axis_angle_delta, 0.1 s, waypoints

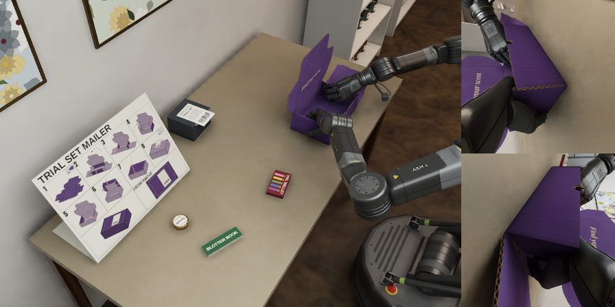R 584 -109 22, 78 -7 -62, 9 100 0, 0, tips 15 35 123, 21 47 124, 4 48 124, -13 47 122, -27 48 109. L 557 112 23, 64 7 -77, -6 100 4, 6, tips 16 -36 124, 21 -57 125, 5 -57 125, -13 -58 122, -27 -57 109. Base. Camera 170 1196 1089, 38 -57 -73, -83 -55 0

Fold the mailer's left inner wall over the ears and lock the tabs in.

right position: -0.1 0.0 -0.4; rotation: -0.46 -0.51 0.73 0.3; thumb: 0.1 2.2 -0.9; index: -0.2 -1.9 -1.0; middle: 0.0 -0.1 0.0; ring: 0.0 -0.1 -0.1; little: 0.0 0.1 0.1
left position: 0.3 0.2 0.0; rotation: -0.02 -1.00 0.00 6.0; gripper: 0.0; thumb: 0.0 -1.0 -0.3; index: -0.1 0.0 0.0; middle: 0.0 0.5 -0.3; ring: 0.0 0.2 -0.1; little: 0.1 0.0 0.0
base: 0.0 0.0 0.0
